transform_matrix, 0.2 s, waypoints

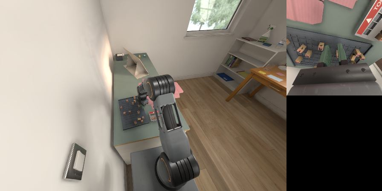R 543 51 68, 0 0 -100, -88 -48 0, 21. Base. Head -11 46. Camera 19 150 746, 68 -14 -72, -20 -98 0
matrix: 0.481 -0.877 -0.002 0.543 -0.877 -0.481 -0.003 0.051 0.002 0.003 -1.000 0.068; gripper: 0.021
base: 0.000 0.000 0.000
head: -0.201 0.800

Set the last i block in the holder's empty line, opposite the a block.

matrix: 0.666 -0.746 -0.001 0.599 -0.746 -0.666 0.005 0.075 -0.004 -0.003 -1.000 0.064
head: -0.202 0.798
